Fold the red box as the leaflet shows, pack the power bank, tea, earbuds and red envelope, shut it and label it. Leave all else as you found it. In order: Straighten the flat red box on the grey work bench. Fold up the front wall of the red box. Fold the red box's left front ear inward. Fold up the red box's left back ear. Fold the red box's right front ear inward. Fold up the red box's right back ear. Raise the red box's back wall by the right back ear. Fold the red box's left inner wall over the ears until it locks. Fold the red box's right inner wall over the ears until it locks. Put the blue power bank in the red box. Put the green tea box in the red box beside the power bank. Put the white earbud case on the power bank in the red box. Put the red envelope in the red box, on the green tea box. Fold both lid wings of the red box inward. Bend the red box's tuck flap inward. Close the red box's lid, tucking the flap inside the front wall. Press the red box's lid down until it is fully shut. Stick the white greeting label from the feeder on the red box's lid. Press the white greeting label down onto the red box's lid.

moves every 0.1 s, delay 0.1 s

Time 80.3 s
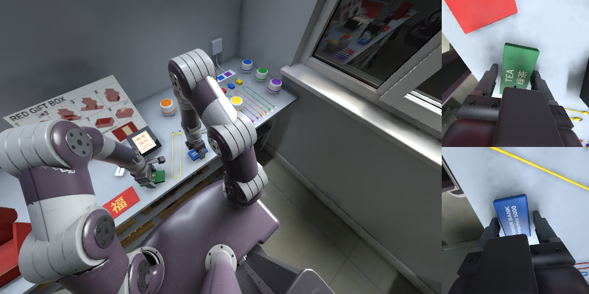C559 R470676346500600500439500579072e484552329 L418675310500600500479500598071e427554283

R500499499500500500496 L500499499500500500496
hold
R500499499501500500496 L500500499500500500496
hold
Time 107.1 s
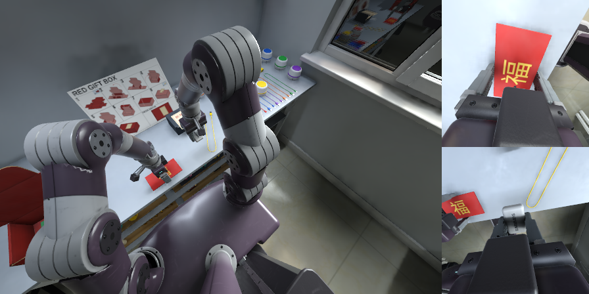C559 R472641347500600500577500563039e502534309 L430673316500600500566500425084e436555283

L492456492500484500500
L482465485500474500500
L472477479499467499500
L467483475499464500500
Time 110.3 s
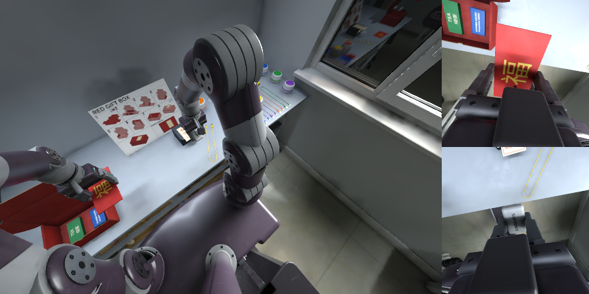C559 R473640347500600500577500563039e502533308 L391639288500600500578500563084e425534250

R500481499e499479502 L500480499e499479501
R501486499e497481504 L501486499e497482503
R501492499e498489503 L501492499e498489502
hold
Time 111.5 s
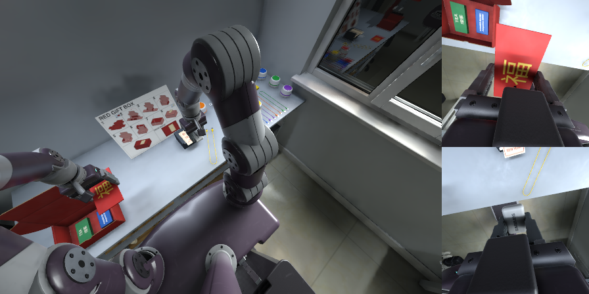C559 R472642347500600500577500563039e501534308 L391641287500600499578501563084e423535250

L497500495501500499500 B498536498
B497543499
B496550498
B495556497
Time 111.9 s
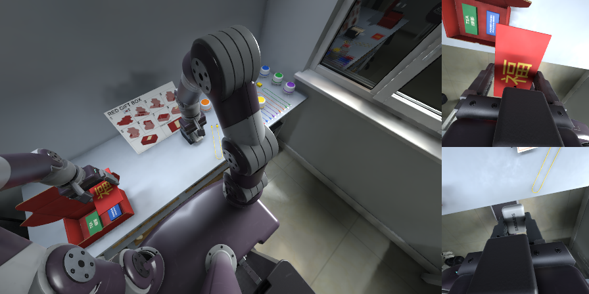C559 R472642347500600500577500563039e501534308 L391641287500600500577500563084e424535250

B495562497
B495565497
B494567497
B494568497
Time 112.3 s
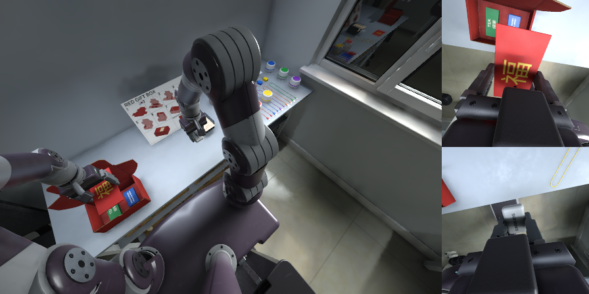C559 R472642347500600500577500563039e501534309 L391641287500600500578500563084e424535250

B495568497
B495567497
R501499500 B495564497
B495560498
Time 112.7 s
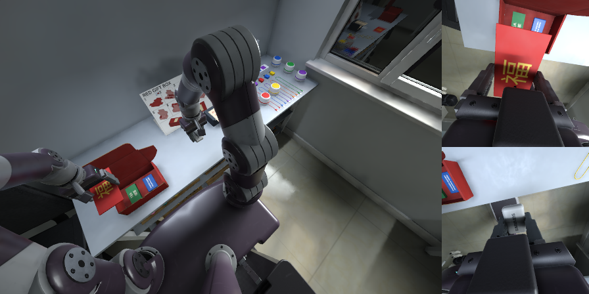C559 R473642347500600500577500563039e502534309 L391641288500600500578500563084e424535251

B495555498
B496549498
B497541498
B497533498
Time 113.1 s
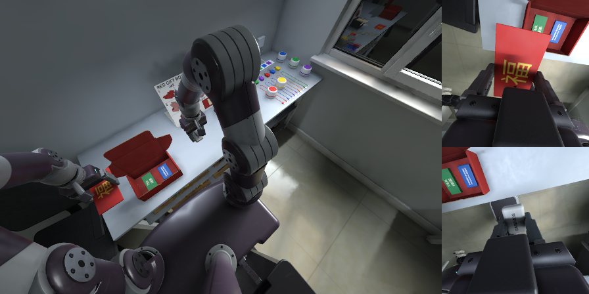C559 R473641347500600500577500563039e502534310 L392641288501600500578499563084e425535252

B498525499
B499516499
B500507500
hold
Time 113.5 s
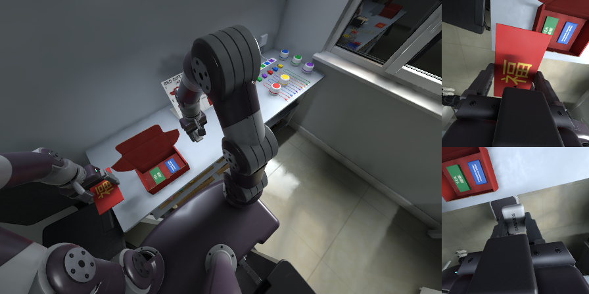C559 R473641348500600500577500563039e502534310 L392641288501600500578499563084e425535252

hold
hold
hold
hold
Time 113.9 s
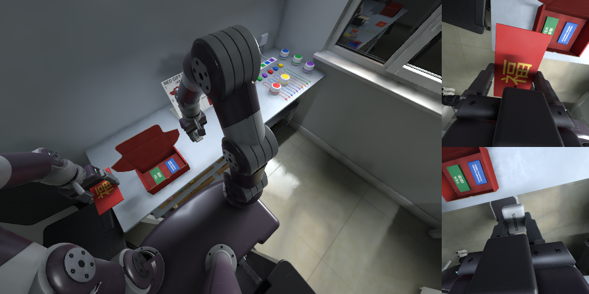C559 R472642347500600500578500563039e501534309 L391641287500600500578500563084e424535250

R479518497501500501500
R459538496502500501500
R450545496502500502500
R449545496502500503500
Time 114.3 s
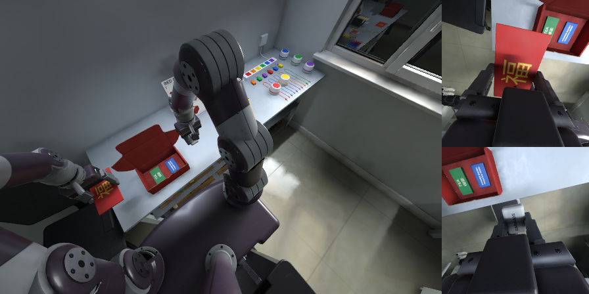C559 R464650347500600501578499563039e493538314 L391641288500600500578500563084e424535251

R450544495502500503500
R451544494503500503500
R451544494503500503500
R452545495502500503500
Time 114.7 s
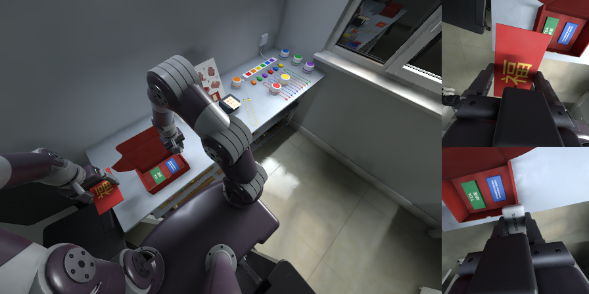C559 R442670344498600504578499563039e474553320 L391641287500600500578500563084e425535250

R461549497502499503500
R472552497502499503500
R486546498
R496539499
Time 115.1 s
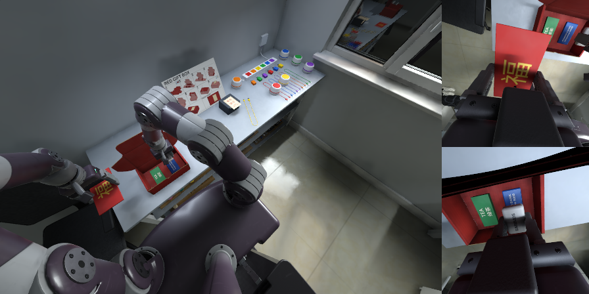C559 R426691343496600506577499563039e458573322 L392641287500600500578500563084e425535250

R501535500
R501532500
R501525500
R501516500
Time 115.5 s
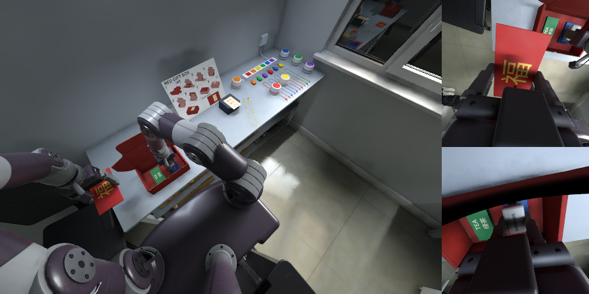C559 R424707343495600507577499563039e454587324 L392641287500600500578500563084e425535250

R501508500
R500504500
hold
hold
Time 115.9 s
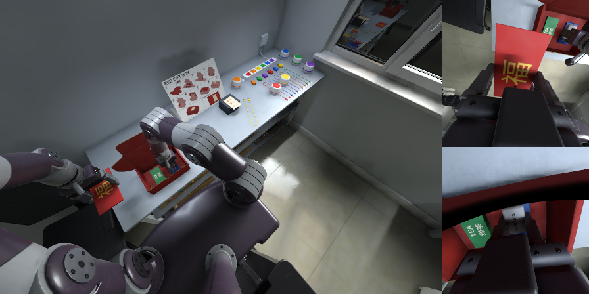C559 R424712343495600507577500563039e453591325 L392641287500600500578500563084e425535250

R501500500
hold
R501500500500500500510
R501500500500500500509
hold
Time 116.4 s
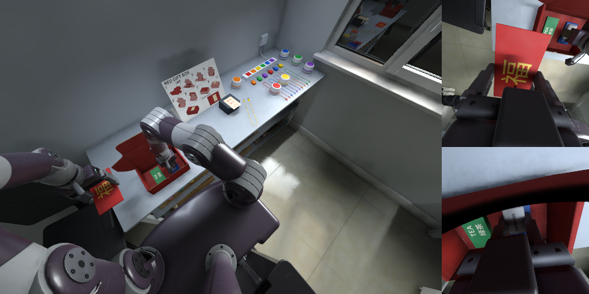C559 R424712343495600506577500563048e453592325 L391641287500600500578500563084e425535251

hold
R501496499
R501484499
R501470500 L503502502500503500500
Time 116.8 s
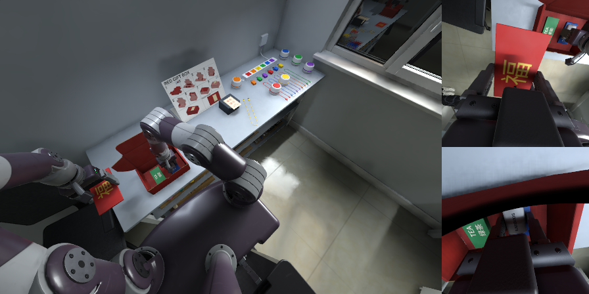C559 R424712343495600507577500563048e453591325 L392641287500600500578500563084e425535250

R503454499 L510515516500516500500
R509444498 L517529532500529500500
R524448497499500499500 L520536539501535500500
R540456494498500498500 L521538540501537500500
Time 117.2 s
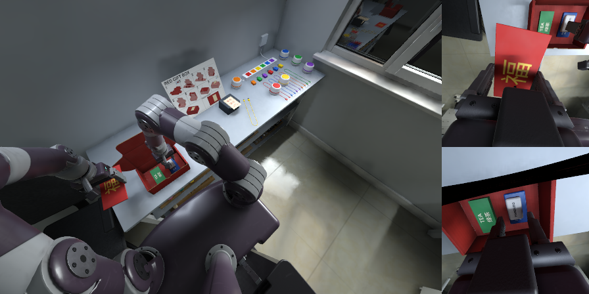C559 R426694343494600507577500563048e458575323 L395647295501600499590500544084e423538258

R551462492498500498500 L522537540502537500500
R556464490498500498500 L522537540502537500500
R557465490498500498500 L522537540502538500500
R557466490498500497500 L521537539501537500500
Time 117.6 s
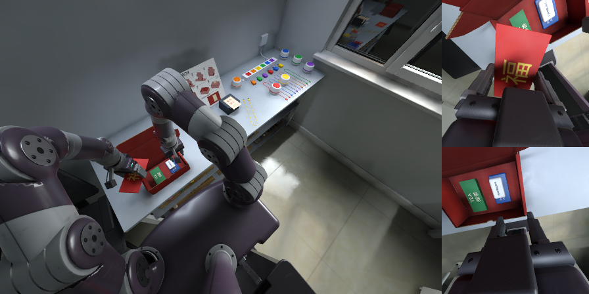C559 R445676340496600505577500564048e472556320 L403664312501600499599499489084e422551276

R556465490497500497500 L520538539501537500500
R556465490 L520539538502536500500
R557465490498500497500 L516543530502531500500
R553468490498500497500 L511545520502524500500
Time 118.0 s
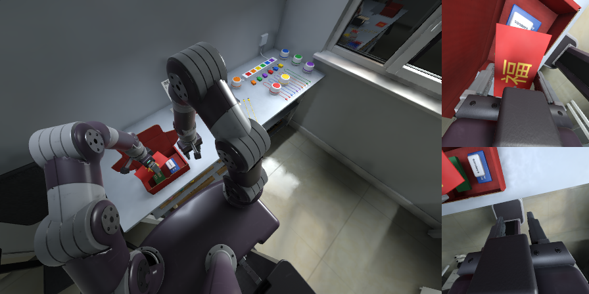C559 R469661336497600502577501564048e492540313 L412681329500600499579499438084e424567291

R533480492 L505539509502514500500
R511493496 L501531502
L499527500
L499526499
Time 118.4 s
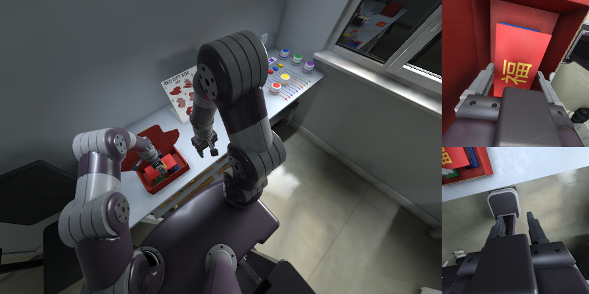C559 R483653334499600501577500564048e503534306 L414698335500600500563500422084e424582299

L500520498
L501514498
L501506499
L500501499
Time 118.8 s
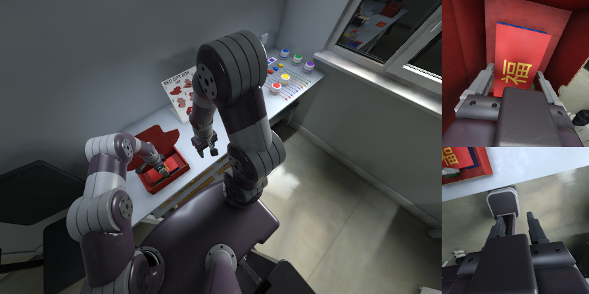C559 R483653334500600500577500564048e504534306 L415708335500600500563500422084e424590301

hold
hold
R482499517502483502497 L500499499500500500510
R465499535503466504500 L500498499
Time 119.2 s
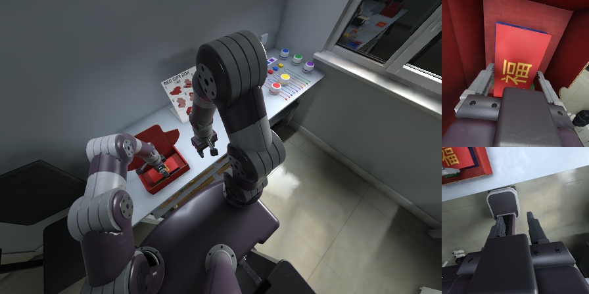C559 R482653335500600501575500566048e504534306 L414708335500600500563500422088e424591301

R458499541503459505500 L499490500
R457499541502458506500 L499478499500500500460
R457498541502458506500 L499459495500500500460
R458498541502458507500 L496446489501500499460
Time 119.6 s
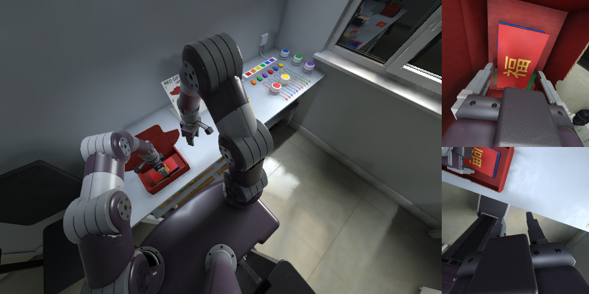C559 R464653352491600500524502597045e496539316 L414702334500600500563500422074e425587299

R458500540501459507500 L486451472502500497486
R458503540501459507500 L476462456503500496500
R458511539500458507500 L470469451503500495500
R461517535499461506500 L467471453502500495500
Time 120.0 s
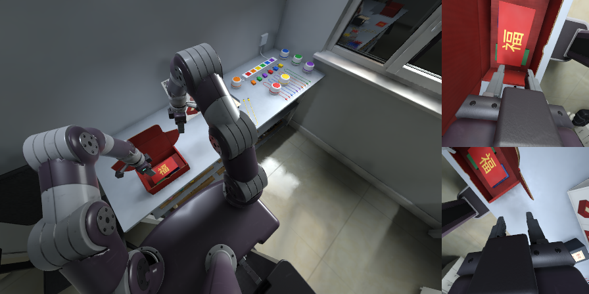C559 R446654370484598492462501593045e487550330 L407682321504600505563501422045e420567288

R477513521500476504500 L463471467502500495500
R493504507500492503500 L460471483503500496500
L455471501503500496500
R501498499501500501500 L450471516503500496500
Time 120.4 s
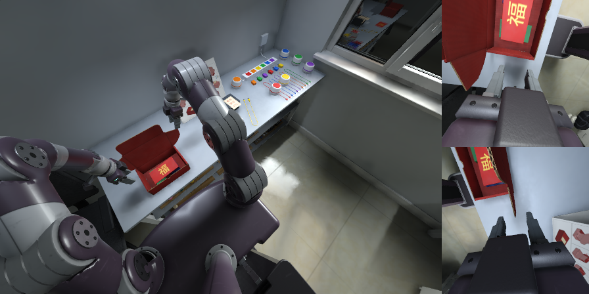C559 R438659378483597485437501577045e481562340 L391670310511599510563501422045e411556273

L446471526503500496500
L449474528503500496500
L468484517
L490494505
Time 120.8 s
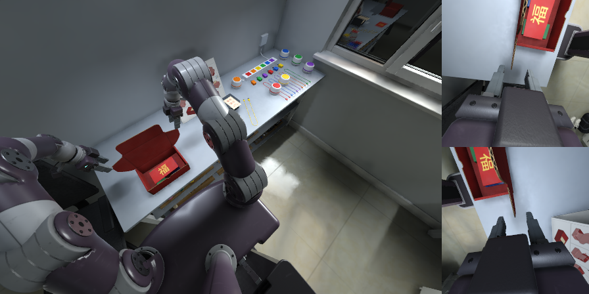C559 R438659378483597486437500577045e482562340 L369658320518597514563500422045e400561272

hold
hold
R501499499
hold
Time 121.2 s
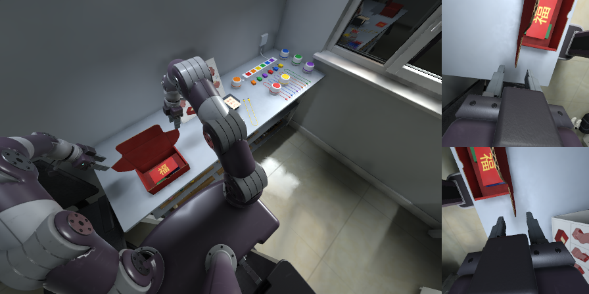C559 R438659378482597486437500577045e481562340 L368658321517597514563500422045e399562273

L500501500
R500499500
hold
hold
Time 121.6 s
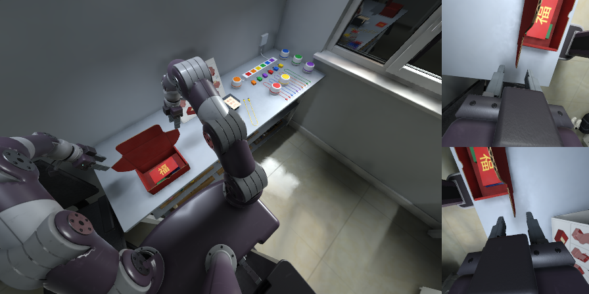C559 R438659378483597486437500577045e481562340 L368658321517597514563500422045e399562273

L501499500
hold
R499508498 L503508500
R497524496500499500500 L508524500500499500500
R496531495 L510531501
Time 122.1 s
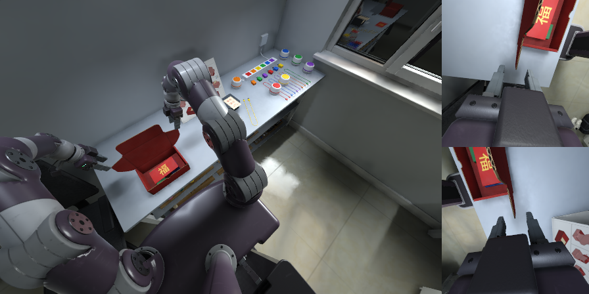C559 R437661378483597486437500577045e481563340 L369661322517597514563500423045e399563274

R496528495 L508527503
R498518496 L505518502
hold
R501500498
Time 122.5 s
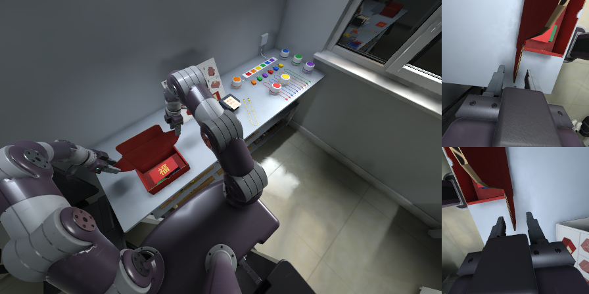C559 R436672376483597485436500577045e478570342 L372672322518597514564500423045e398569276

hold
R501499499500500500460 L500499499500500500460
R500499500500500500460 L500500499500500500460
R500499500500500500460 L501499499500500500460
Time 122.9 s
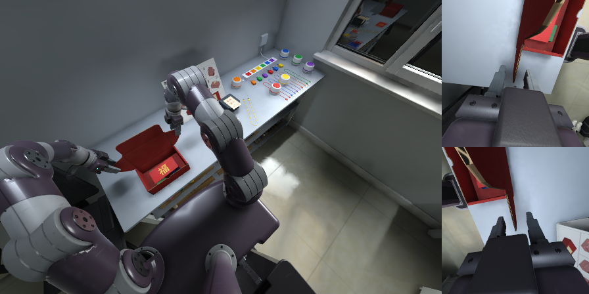C559 R436672376483597486436500577031e478570342 L371672322517597514564500423025e398569277

R501499499500500500484
hold
hold
hold
hold
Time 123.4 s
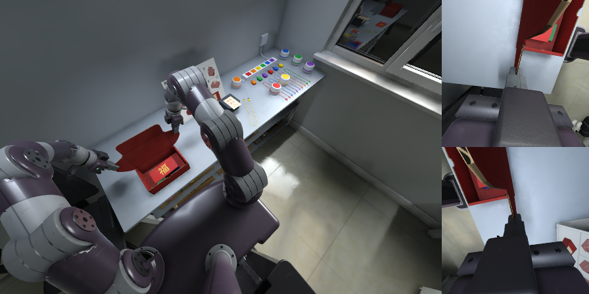C559 R436672376483597485436501577002e478570342 L372672322517597514564500423002e398569277

hold
hold
R501498499 L501498499
L501497499
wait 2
L501499499
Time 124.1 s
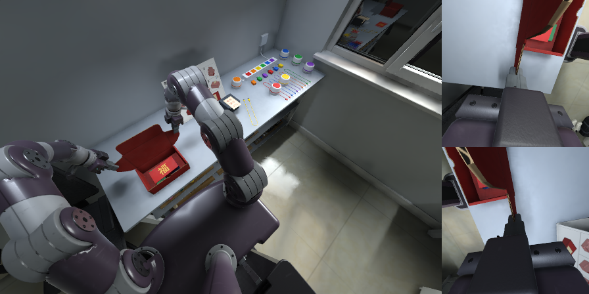C559 R436672376483597485436500577002e478570342 L372671322517598514564500423002e398569277

R501499499501501500500 L501499498500499500500
R504499495501510500500 L505499495500489500500
R507499490500522500500 L509498492500478500500
R508499486500530500500 L513498490500470500500
R507499483500535500500 L515498490500465499500
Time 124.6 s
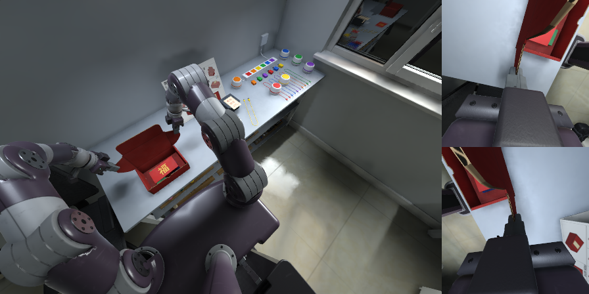C559 R437672374480597489449500586002e479567340 L373671320514597517576501435002e400566275

R504499481500537500500 L517498491500463499500
R502499481499538499500 L518499494499462499500
R499499481499538499500 L519499497499462499500
R496500481499538500500 L519499500500462499500
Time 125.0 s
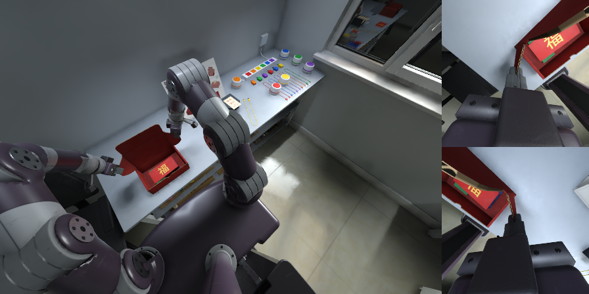C559 R439672367477597501503499600002e480560334 L380671318503597523599501485002e405559273

R494500482500536501500 L518498502500464499500
R493499484500535500500 L517498504500465499500
R491499487499533500500 L516499506500466499500
R489500488500533501500 L514499508500467499500
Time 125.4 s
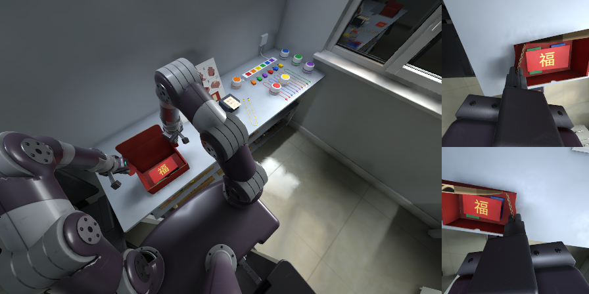C559 R437672360482597513555499583002e475556327 L387671318491597521592501539002e413556276

R489500489500531501500 L513499508501469499500
R490499491500528501500 L511498508501472500500
R492499494500523501500 L509498507501477500500
R495499496500516501500 L506499505501484499500
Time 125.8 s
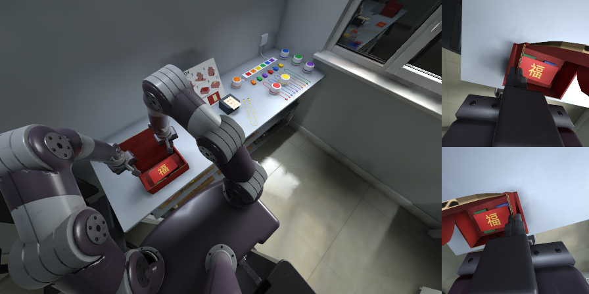C559 R432672355489597520586500550002e470557322 L392671322483597514566501575002e419556281

R499500499500504500500 L502499501501495499500
R506500503500487500500 L496499494500513499500
R512499506500474500500 L491498489500527500500
R514499508501469500500 L489498488501531500500
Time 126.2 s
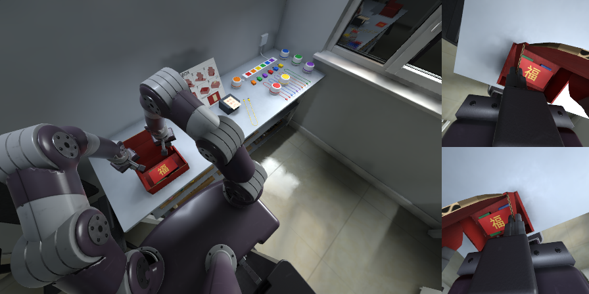C559 R431672355489597519588500547002e470558321 L393671323483598514563500578002e420557281

R513499510501468499500 L488498490501531500500
R510499512501469499500 L486498493500530501500
R509499513501470500500 L486498494500530501500
R509499512501472500500 L488498494501528501500
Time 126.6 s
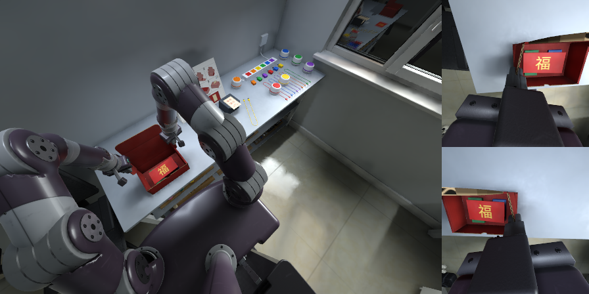C559 R436672359481597512556501583002e475556327 L388671319492598520591499541002e413556277

R506499507501483500500 L493498496501517501500
L498499498
hold
L501499498500500500500
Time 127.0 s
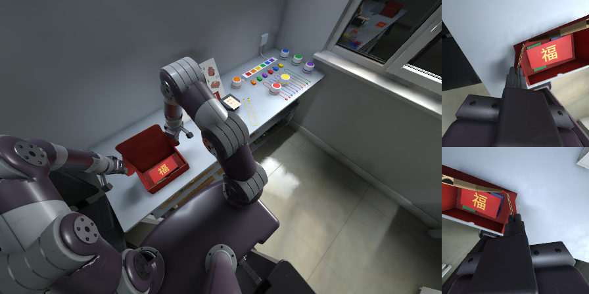C559 R438672363478597507533501594002e478557331 L384671318497597523599500515002e409557274

hold
R501499499501500500528
hold
R501499499
